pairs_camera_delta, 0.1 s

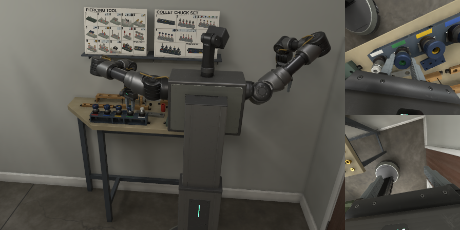R 640 -155 1924, -1 89 46, 100 6 -8, 110. L -277 -48 2083, -2 88 47, -76 -32 57, 40. Base. Camera 1032, 1 -89 -46

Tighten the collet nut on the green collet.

R: position x=+0 y=+0 z=+0 | L: position x=+0 y=+0 z=+0 rotation rx=-0.5 ry=+27.6 rz=+14.4 grip=-10 | base forward=+0 left=+0 turn_left=+0.0
